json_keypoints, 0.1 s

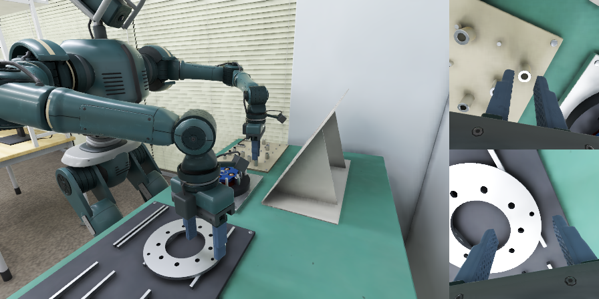R 576 -284 54, 0 0 -100, 97 -26 0, 65. L 502 176 43, 0 0 -100, 17 -99 0, 25. Base. Camera 780 -574 363, -44 82 -35, 89 46 -3
{"right": {"points": [575.4, -283.8, 173.8, 534.6, -272.8, 53.7, 616.8, -294.6, 53.9]}, "left": {"points": [502.0, 175.5, 162.7, 505.6, 153.8, 42.6, 497.9, 197.8, 42.8]}, "base": [0.0, 0.0, 0.000]}

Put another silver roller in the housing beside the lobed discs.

{"right": {"points": [575.5, -283.7, 173.7, 534.7, -272.7, 53.6, 616.8, -294.6, 53.8]}, "left": {"points": [502.0, 175.5, 153.2, 505.7, 153.8, 33.1, 498.0, 197.8, 33.3]}, "base": [0.0, -0.1, 0.000]}
